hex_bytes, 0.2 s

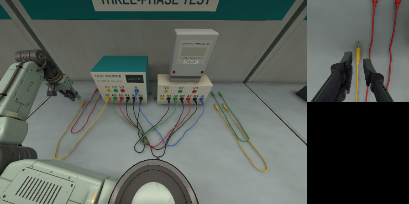R -455 407 438, -1 98 21, 100 0 4, 19. Base. Head 0 46. Camera 487, 0 72 70, 100 0 0

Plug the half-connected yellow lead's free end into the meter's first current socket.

7BE80591A7F37FF847D6E800800800800800
